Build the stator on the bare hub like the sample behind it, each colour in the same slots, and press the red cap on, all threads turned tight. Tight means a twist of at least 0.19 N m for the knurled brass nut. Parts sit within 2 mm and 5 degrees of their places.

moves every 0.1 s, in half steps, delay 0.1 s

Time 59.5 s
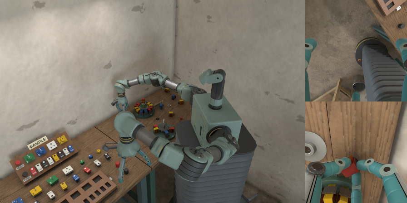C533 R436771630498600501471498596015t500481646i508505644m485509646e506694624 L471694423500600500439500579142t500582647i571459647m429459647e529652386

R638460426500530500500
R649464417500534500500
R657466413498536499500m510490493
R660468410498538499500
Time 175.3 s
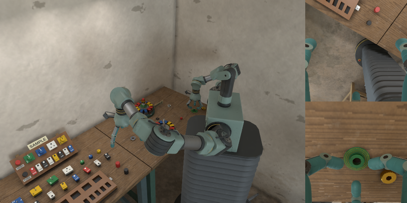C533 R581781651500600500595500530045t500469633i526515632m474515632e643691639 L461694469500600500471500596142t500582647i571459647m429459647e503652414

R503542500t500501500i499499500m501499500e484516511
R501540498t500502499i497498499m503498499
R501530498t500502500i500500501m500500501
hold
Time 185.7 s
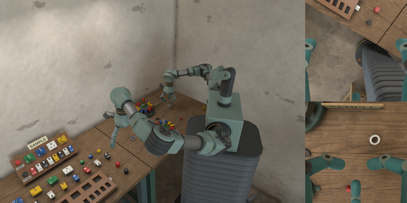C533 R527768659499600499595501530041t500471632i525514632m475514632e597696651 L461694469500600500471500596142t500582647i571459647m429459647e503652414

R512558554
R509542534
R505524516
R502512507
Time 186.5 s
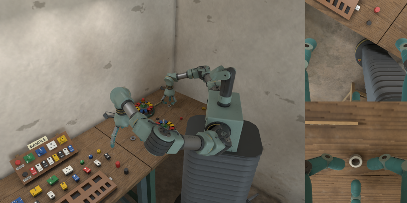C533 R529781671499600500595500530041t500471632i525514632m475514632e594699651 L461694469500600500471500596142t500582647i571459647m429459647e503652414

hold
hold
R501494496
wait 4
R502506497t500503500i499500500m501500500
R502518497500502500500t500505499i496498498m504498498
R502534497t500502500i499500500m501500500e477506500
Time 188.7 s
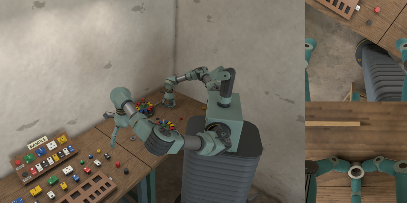C533 R529789670500600500595500530023t500480633i517510633m484509633e591701651 L461694469500600500471500596142t500582647i571459647m429459647e503652414

Rt500506497
R501494498m508496495
R501480496t500505497
R500462487
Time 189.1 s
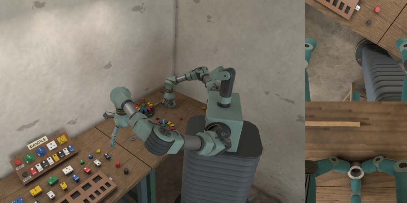C533 R529789670500600500595500530021t500481632i517509632m485509632e591701651 L461694469500600500471500596142t500582647i571459647m429459647e503652414

R496440462
R490424430
R483416392
R477416363
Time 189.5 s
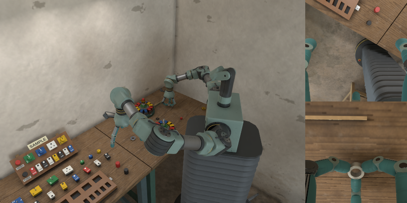C533 R529783666500600500595500530021t500481632i517509632m485509632e594699651 L461694469500600500471500596142t500582647i571459647m429459647e503652414

R475418344
R472422334
R473426330
R473428330
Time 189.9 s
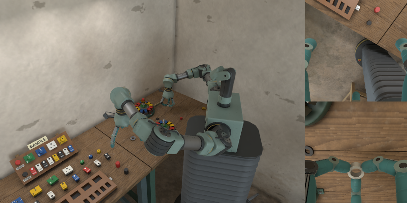C533 R525770645500600500595500530021t500481632i517509632m485509632e594697651 L461694469500600500471500596142t500582647i571459647m429459647e503652414

R474430328
R473432330e400476483
R474436331
R473440335
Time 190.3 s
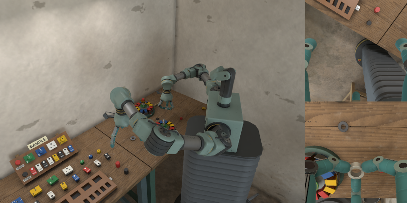C533 R520760619500600500595500530021t500481632i517509632m485509632e583694650 L461694469500600500471500596142t500582647i571459647m429459647e503652414

R478448346
R479458362
R483474385
R487492408
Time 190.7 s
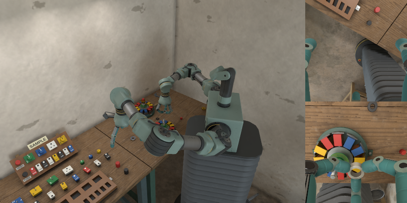C533 R516752595500600500595500530021t500481632i517509632m485509632e565691645 L461694469500600500471500596142t500582647i571459647m429459647e503652414

R494508438
R498518463
R499516484
hold
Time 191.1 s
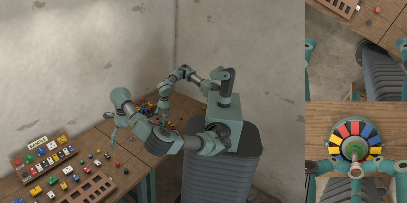C533 R514752583500600500595500530021t500481632i517509632m485509632e555691640 L461694469500600500471500596142t500582647i571459647m429459647e503652414

hold
R503500500
hold
hold
hold
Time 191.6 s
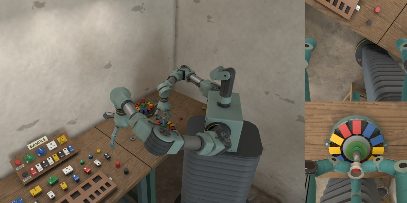C533 R514753582500600500595500530021t500481632i517509632m485509632e554692640 L461694469500600500471500596142t500582647i571459647m429459647e503652414

hold
R503498502
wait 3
R503498500
hold
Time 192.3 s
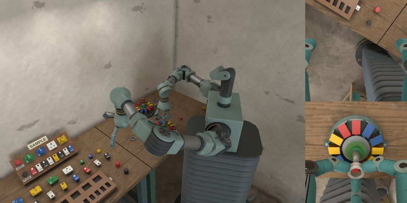C533 R514753583500600500595500530021t500481632i517509632m485509632e554692640 L461694469500600500471500596142t500582647i571459647m429459647e503652414

hold
R503506500
R502516497
R502530497
R501540498
R501546498
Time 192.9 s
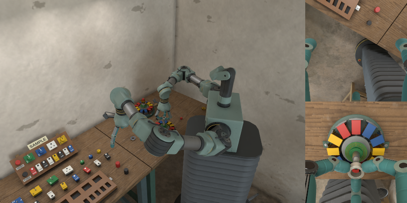C533 R514756582500600500595500530021t500481632i517509632m485509632e554694640 L461694469500600500471500596142t500582647i571459647m429459647e503652414

R503544500
R503536500
R503526500
Rm507495495
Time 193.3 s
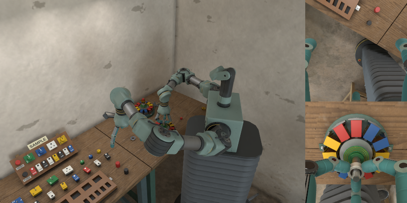C533 R514763583500600500595500530021t500481632i517509632m485509632e554698640 L461694469500600500471500596142t500582647i571459647m429459647e503652414

hold
hold
hold
R501510498
R503520500
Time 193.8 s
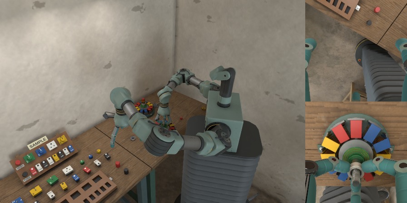C533 R514765583500600500595500530021t500481632i517509632m484508632e554699640 L461694469500600500471500596142t500582647i571459647m429459647e503652414

R503528500
R503526500
hold
R501508498
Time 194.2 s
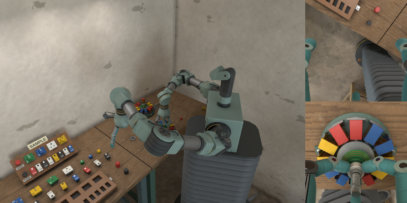C533 R514769583500600500595500530021t500481632i517509632m484508632e554701640 L461694469500600500471500596142t500582647i571459647m429459647e503652414

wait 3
Rt500504498i494497497m505497497
R503494500t500501499i498499499m502499499
R503492500t500499500i501500500m499500500
R503486500
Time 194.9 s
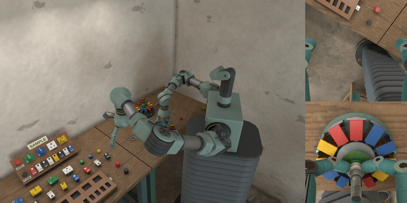C533 R514770582500600500595500530022t500480632i517509632m484509632e554702640 L461694469500600500471500596142t500582647i571459647m429459647e503652414

R501474498t500498500i501501500m499501500
R500456500t500497500i502502500m498501500
R498424499t500492500i507504500m492505500
R492396497t500490501i509506501m490506501
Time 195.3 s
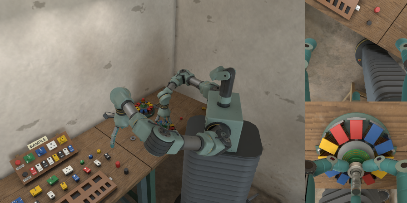C533 R514767582500600500595500530026t500478632i519510632m482510632e554700640 L461694469500600500471500596142t500582647i571459647m429459647e503652414

R461386488
R424398478
R386450469i502501500m498502500
R362504461
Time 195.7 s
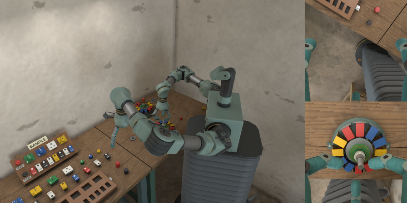C533 R510751582500600500595500530047t500468633i527516633m473515633e551692638 L461694469500600500471500596142t500582647i571459647m429459647e503652414

R350554460
R348582459
R353594463
R362598464
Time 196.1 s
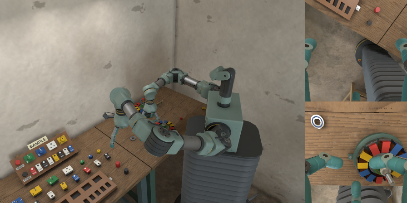C533 R488755576501600500595499530048t500468633i528516633m472516633e536693627 L461694469500600500471500596142t500582647i571459647m429459647e503652414

R375594467
R392588471
R411578479
R430566483
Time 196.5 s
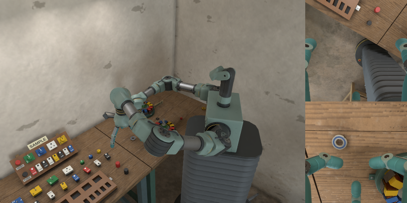C533 R467769570501600500595499530049t500468633i528516633m472516633e523701612 L461694469500600500471500596142t500582647i571459647m429459647e503652414

R453552490
R472538494
R490524497
hold
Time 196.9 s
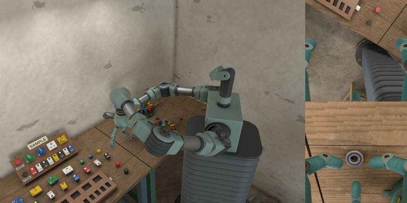C533 R458779568501600500595499530049t500468633i528516633m472516633e518707603 L461694469500600500471500596142t500582647i571459647m429459647e503652414

hold
R502500501
hold
hold
R504508498i499500500m501499500
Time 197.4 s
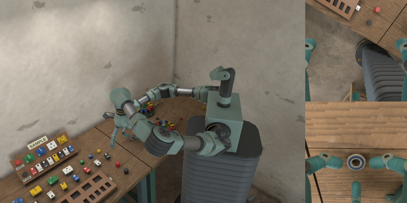C533 R457780568500600500595500530049t500468633i528516633m472516633e518708602 L461694469500600501471500596142t500582647i571459647m429459647e503652414

R507518498500502500500i500500499m500500499
R508534496
R507542498
R504540498
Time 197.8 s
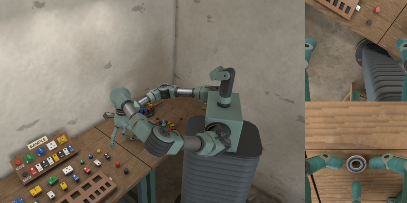C533 R458784567500600500596500529048t500468633i528516632m472516632e518709602 L461694469500600500471500596142t500582647i571459647m429459647e503652414

R503532500t500504499i496498500m504498500
Rm504497500
R503508500500498500500t500504500
Ri496498500m504498500
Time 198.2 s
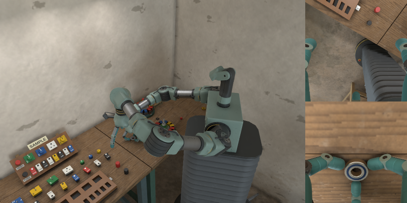C533 R458789567500600500596500529041t500471632i525514632m475514632e518713600 L461694469500600500471500596142t500582647i571459647m429459647e503652414

Rt500506500i496498500m504498500
Ri501500500m500501500
Rt500500499i499499499m501499499
Rt500501498i495497497m505496497
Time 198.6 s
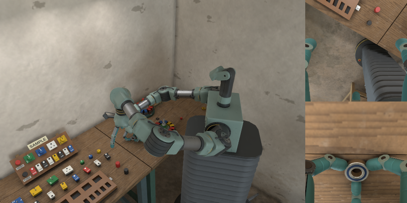C533 R458789567500600500595500530037t500475633i524514633m477514633e518713600 L461694469500600500471500596142t500582647i571459647m429459647e503652414

Rt500504497i490494495m509494495
Rt500506497i490495495m510495495
Ri491496496
Rm509496496
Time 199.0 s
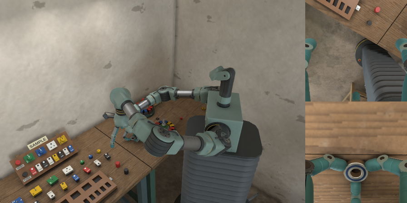C533 R458789567500600500595500530035t500474632i522512631m478512632e518713600 L461694469500600500471500596142t500582647i571459647m429459647e503652414

hold
R503496502
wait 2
R506480502
R510460503
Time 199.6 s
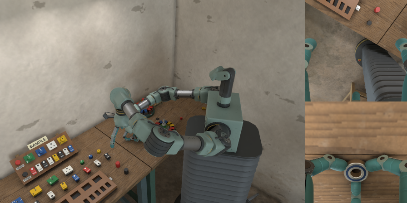C533 R458789567500600500595500530035t500475632i522513632m478512632e518713600 L461694469500600500471500596142t500582647i571459647m429459647e503652414

R533434510
R560412517
R597400527
R626394535
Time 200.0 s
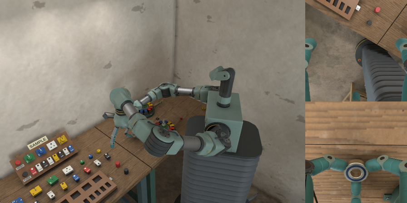C533 R462780568500600500595500530035t500475632i522513632m478512632e520708605 L461694469500600501471500596142t500582647i571459647m429459647e503652414

R646396539
R656398542
R658404543
R656408542
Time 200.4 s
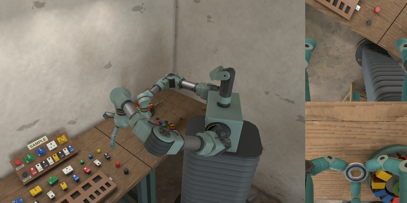C533 R483764574499600500595500530035t500475632i522513632m478512632e531699622 L461694469500600500471500596142t500582647i571459647m429459647e503652414

R646420539
R632434534
R611456528
R590478523
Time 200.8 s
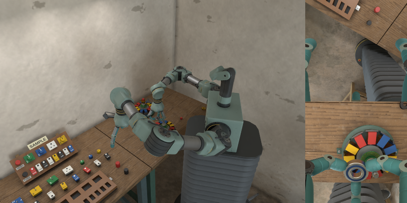C533 R505753580499600500595500530035t500475632i522513632m478512632e546692635 L461694469500600500471500596142t500582647i571459647m429459647e503652414

R561500515
R536514509
hold
hold
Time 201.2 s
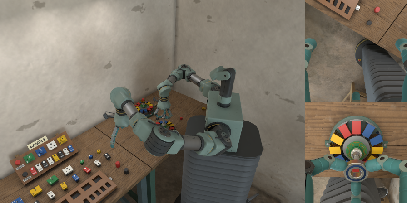C533 R514753583500600500595500530035t500475632i522513632m478512632e554691640 L461694469500600500471500596142t500582647i571459647m429459647e503652414

R503502500
hold
hold
hold
hold
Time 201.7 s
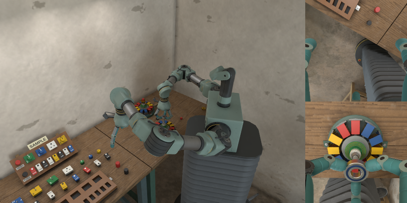C533 R515754583500600500595500530035t500475632i522513632m478512632e555692640 L461694469500600500471500596142t500582647i571459647m429459647e503652414

hold
R500498497
hold
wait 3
R501506498
